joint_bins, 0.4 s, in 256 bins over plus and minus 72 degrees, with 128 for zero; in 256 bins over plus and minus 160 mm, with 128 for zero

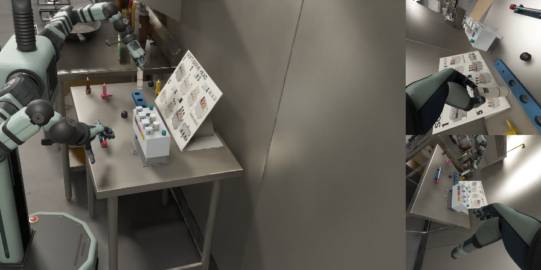R joints 126 102 95 110 84 -43 -137, 344 -381 1133, 33 16 -93, 31 91 27, 81, tips 13 -10 103, 18 89 104, 3 90 105, -11 90 102. L joints 144 90 56 119 66 -12 -118, 430 350 1057, 28 17 -95, -52 85 0, 10, tips 13 -22 105, 13 -54 105, 5 -37 54, -8 -34 49. Torso joints 764. Base. Camera 501 -1496 1954, 11 82 -56, 99 -6 10

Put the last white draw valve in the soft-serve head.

128 128 128 128 128 128 128 255 128 128 128 128 128 128 128 128 128 128 128 128 132 101 134 134 120 125 163 0 128 128 128 128 128 128 128 127 128 128 127 127 128 128 128 128
